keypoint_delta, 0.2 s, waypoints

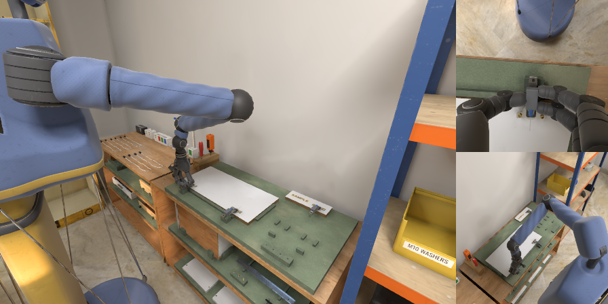R -252 685 1090, 1 100 0, -73 0 69, 13, tips 0 -19 157, 15 17 159, -15 17 159. Base. Camera 751, 0 40 91, 100 1 0

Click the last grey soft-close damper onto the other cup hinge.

R500505499491500510510500492t500522486i500480488m500482490 B500500500
